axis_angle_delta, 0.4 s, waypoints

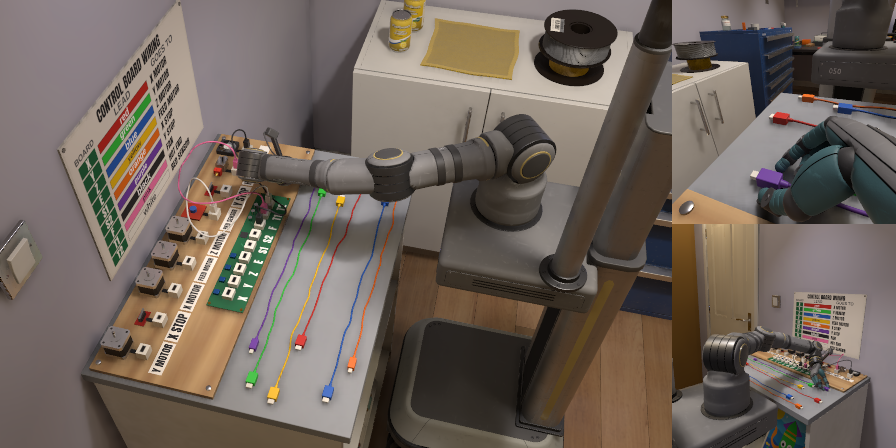R 483 -68 871, 0 -72 -69, -100 1 0, 12, tips 13 22 104, 13 56 105, 5 37 62. Base. Camera 164 1054 1960, 17 -66 -74, -97 -24 0

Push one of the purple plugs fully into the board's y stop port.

position: 0.0 0.0 -0.2; rotation: 0.92 0.11 0.37 0.1; gripper: 0.4; thumb: -0.1 0.6 0.0; index: 0.0 -0.4 0.0; middle: 0.0 0.0 0.0
base: 0.0 0.0 0.0
